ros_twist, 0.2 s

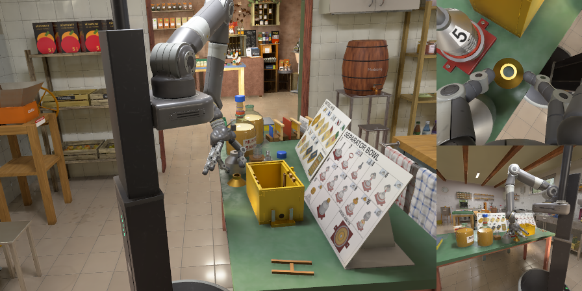R 328 138 76, 11 -55 -83, -98 -19 0, 50, tips 0 -38 176, 30 125 157, 0 36 178, -30 125 157. Base. Camera -268 -1088 629, 37 87 -32, 91 -41 -4

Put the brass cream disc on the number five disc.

twist: {linear: {x: 0.005, y: -0.032, z: -0.095}, angular: {x: 0.00, y: 0.00, z: 0.04}}
gripper: {position: 0.050}
thumb: {thumb_x: 0.000, thumb_y: 0.000, thumb_z: 0.000}
index: {index_x: 0.000, index_y: 0.000, index_z: 0.000}
middle: {middle_x: 0.000, middle_y: 0.000, middle_z: 0.000}
ring: {ring_x: 0.000, ring_y: 0.000, ring_z: 0.000}
cmd_vel: {linear: {x: 0.000, y: 0.000}, angular: {z: 0.00}}
